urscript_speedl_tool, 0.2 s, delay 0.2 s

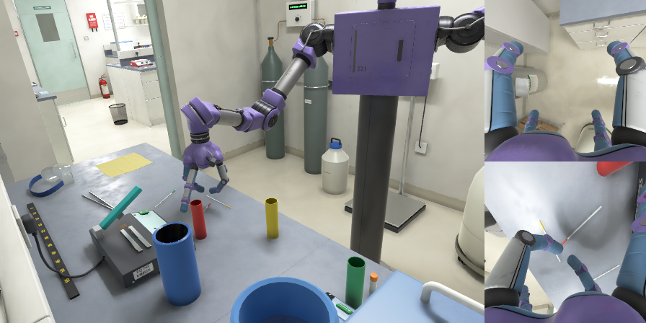R -160 533 972, 0 100 -5, -93 1 36, 19, tips 0 -19 163, 146 0 157, 0 19 163, -146 0 157. L 710 158 756, -5 83 -56, -100 0 10, 195, tips 0 110 179, 110 0 179, 0 -110 179, -110 0 179. Camera 587, -3 40 91, 100 8 0

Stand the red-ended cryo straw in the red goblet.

speedl(in_tool([0.000, 0.001, 0.004, 0.00, 0.00, 0.00]), a=5) # right
rq_move(230) # right
set_thumb([0.000, 0.000, 0.000]) # right
set_index([0.000, 0.000, 0.000]) # right
set_middle([0.000, 0.000, 0.000]) # right
set_ring([0.000, 0.000, 0.000]) # right
speedl(in_tool([0.000, 0.000, 0.000, 0.00, 0.00, 0.00]), a=5) # left
rq_move(0) # left
set_thumb([0.000, 0.000, 0.000]) # left
set_index([0.000, 0.000, 0.000]) # left
set_middle([0.000, 0.000, 0.000]) # left
set_ring([0.000, 0.000, 0.000]) # left
